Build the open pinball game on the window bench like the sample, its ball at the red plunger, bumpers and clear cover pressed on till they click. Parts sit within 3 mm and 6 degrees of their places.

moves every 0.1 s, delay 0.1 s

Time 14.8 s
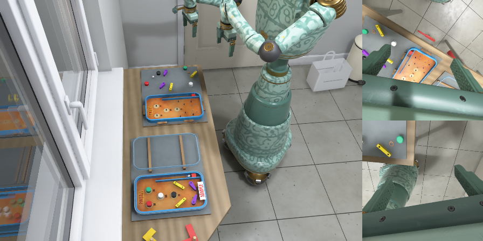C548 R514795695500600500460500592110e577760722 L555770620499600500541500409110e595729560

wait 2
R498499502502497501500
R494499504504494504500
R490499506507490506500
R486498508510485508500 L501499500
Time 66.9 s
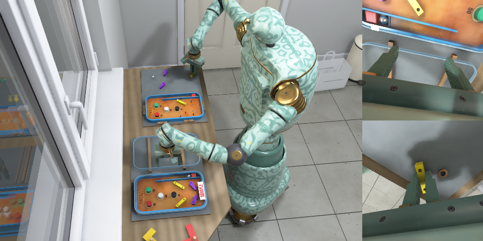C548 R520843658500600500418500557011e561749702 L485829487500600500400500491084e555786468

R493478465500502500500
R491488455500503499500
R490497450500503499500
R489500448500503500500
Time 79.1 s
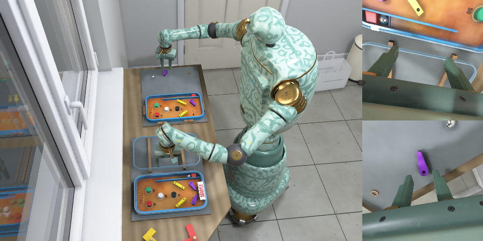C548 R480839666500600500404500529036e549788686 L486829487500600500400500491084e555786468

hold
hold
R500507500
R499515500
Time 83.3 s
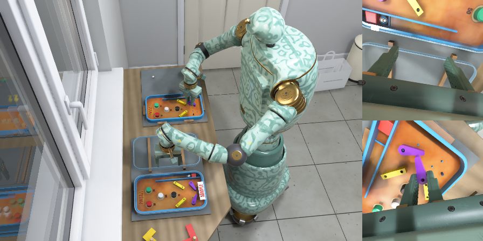C548 R513836587500600500582500443017e531801656 L485829487500600500400500491084e555786468

R512509475500479500500e497506480
R506506486500488500500e499504488
hold
R501500500
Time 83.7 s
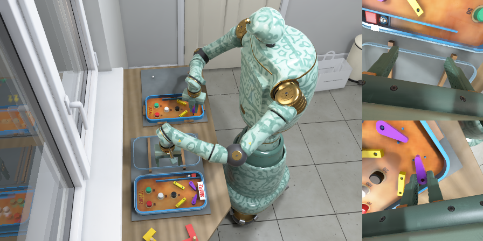C548 R517840578500600500594500466017e530803647 L486829487500600500400500491084e555786468

hold
hold
R500503500500499500500
R500506501
R501508501
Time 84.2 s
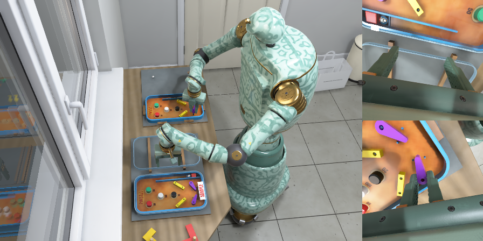C548 R517840578500600500594500466017e530804647 L486829487500600500400500491084e555786468

R501508500
R500508499
R500507500
R501506500
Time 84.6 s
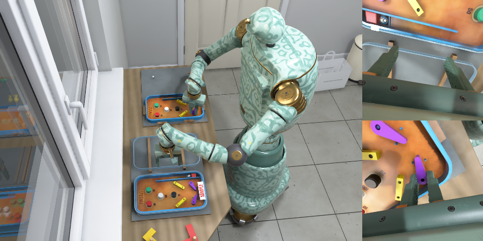C548 R517844578500600500594500466017e532806646 L486829487500600500400500491084e555786468

R501504500
hold
hold
hold
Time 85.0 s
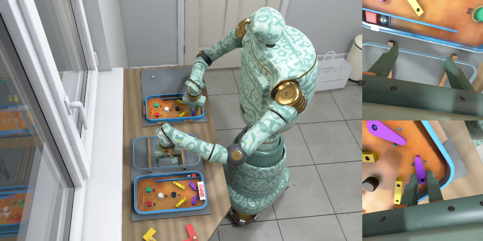C548 R517846578500600500594500466017e534807646 L486829487500600500400500491084e555786468

R500500500500499500510
R500500500500499500508
hold
hold
R501491500499501500500
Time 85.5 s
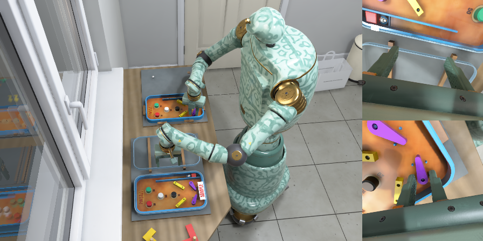C548 R517846578500600500594500467025e534807646 L486829487500600500400500491084e555786468

R500477501500502500500
R493472510500507500509
R482479525500516500500e492481522
R474488537500525500500e501486530
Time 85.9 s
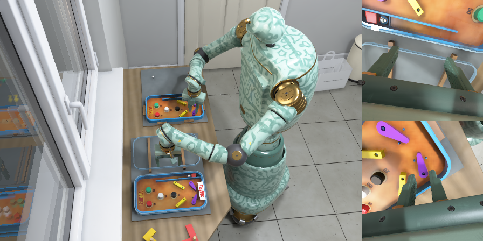C548 R515837581500600500592500460034e529800651 L486829487500600500400500491084e555786468

R470495542500529500500
R469499542500530500500
R469500542501532500500
R470501541501532500500
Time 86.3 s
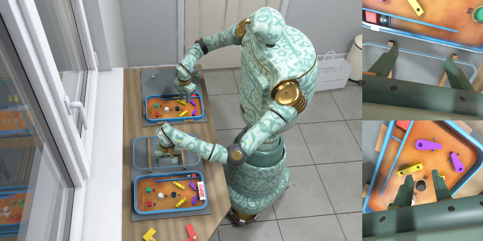C548 R504835596500600499571500429034e531796662 L486829487500600500400500491084e555786468

R470500540500532500500e508491519
R471500539500533500500e507492516
R471500539500533500500e505491514
R471500540501532501500e504491512
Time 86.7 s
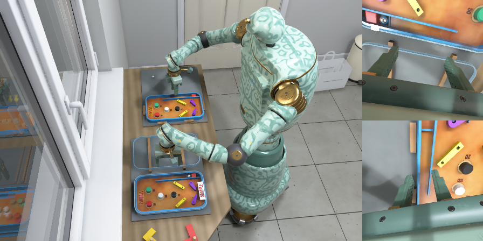C548 R491836614501600499529499404034e534792671 L486829487500600500400500491084e555786468

R471500540501532501500
R470500540500532500500
R469500542500532500500
R469501542501530501500
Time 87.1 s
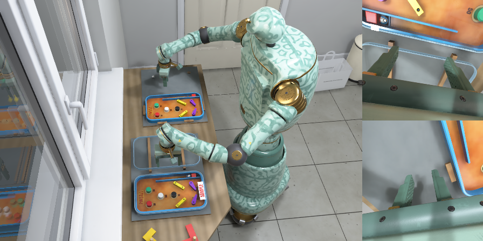C548 R478836631501600499481500402034e535788675 L486829487500600500400500491084e555786468

R470502541501528501500
R474504536500523501500
R479507528500517501500
R486506518501510501500
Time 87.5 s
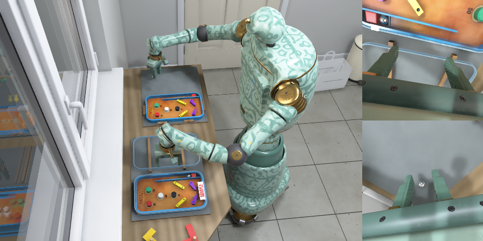C548 R466837648500600499443500418034e533785675 L486829487500600500400500491084e555786468

R494502507501504500500
hold
hold
hold
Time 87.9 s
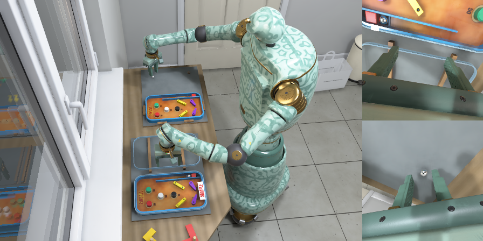C548 R462839653501600500435500424034e531785673 L486829487500600500400500491084e555786468

R500508500
R500515500
R500517499
R500515499
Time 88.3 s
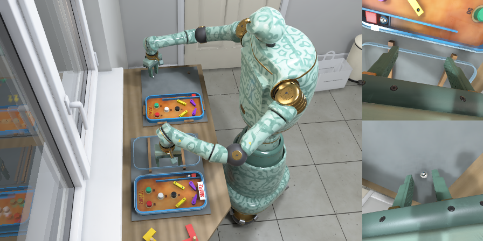C548 R462842653500600500435500424034e531786672 L486829487500600500400500491084e555786468

R501509500
hold
hold
R500499500500500501478
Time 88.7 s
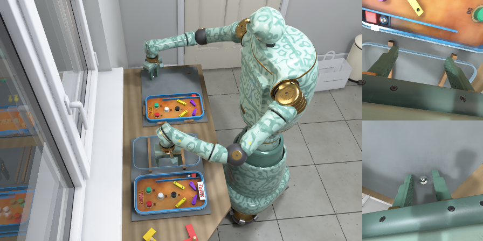C548 R462846653501600500436500424034e532788671 L486829487500600500400500491084e555786468

hold
R500499500500500500500
hold
hold
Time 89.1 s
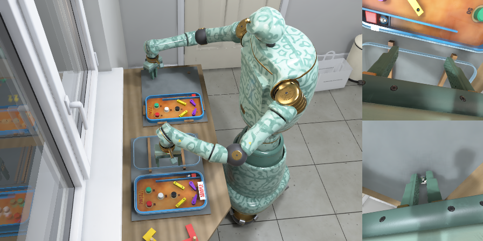C548 R462846653500600500435500424015e532788671 L486829487500600500400500491084e555786468

R501500500500500500496
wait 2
R501485500
R503472498500501500500
R514470489500506500500
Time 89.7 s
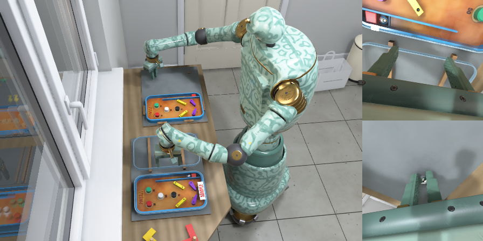C548 R462844653500600500435500424014e532787672 L485829487500600500400500491084e555786468

R528478479500511499500
R537488472500514499500
R540496469499516499500
R540500468499517499500
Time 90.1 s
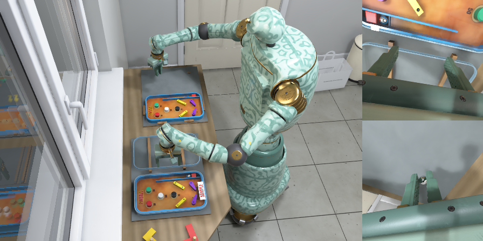C548 R471834645499600501426500433014e536784679 L486829487500600500400500491084e555786468

R539501468499518498500
R539501469499518498500
R539501470499518499500
R539501470500518499500e503505500
